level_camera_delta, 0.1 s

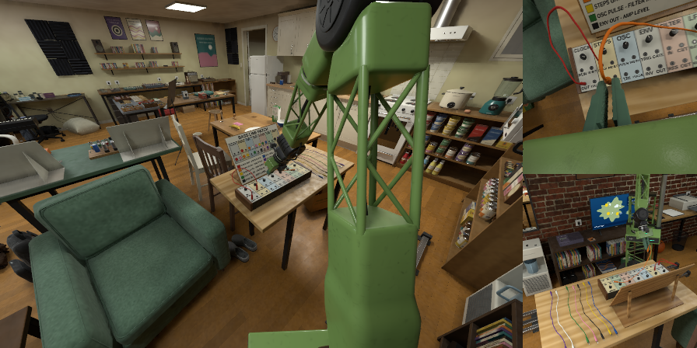R 39 499 729, -32 85 42, 78 -2 63, 9. Base. Head -2 35. Camera 1493, 0 57 82, 100 0 0

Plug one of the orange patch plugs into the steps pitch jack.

R493519489502500503491 B500500500 E499500
